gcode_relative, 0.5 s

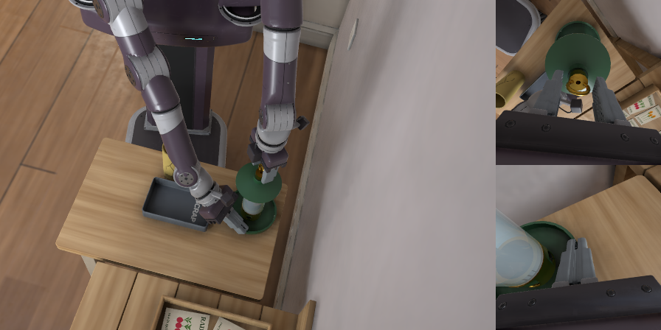R 522 237 27, 36 68 -63, 88 -47 0, 2. L 459 265 244, 1 0 -100, 90 44 1, 43. Base. Camera 1085 134 1338, -50 7 -86, -4 99 11

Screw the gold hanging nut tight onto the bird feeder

T1 G91 G1 X0.0 Y0.0 Z0.0 A0.0 B0.0 C0.0 S0.0
T2 G91 G1 X0.0 Y0.0 Z0.0 A-0.4 B0.1 C64.0 S43.2
